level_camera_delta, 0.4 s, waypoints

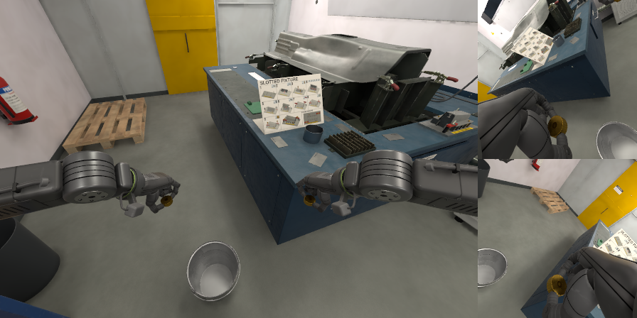R 184 391 289, 0 100 0, -50 0 87, 13, tips 14 21 91, 15 56 92, 6 37 53, -8 36 47, -18 35 42. L -186 392 287, 0 100 0, -50 0 -87, 13, tips 14 -21 91, 14 -55 92, 5 -38 52, -9 -36 47, -18 -35 43. Base. Head 0 40. Camera 1328, 0 65 76, 100 0 0

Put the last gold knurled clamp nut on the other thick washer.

R500500500500500500487t500503498i500494497m500500501r500499500l500500500 L500500500500500500487t500497499i501506498m500500500r500500500l500500500 B533375515 E501500
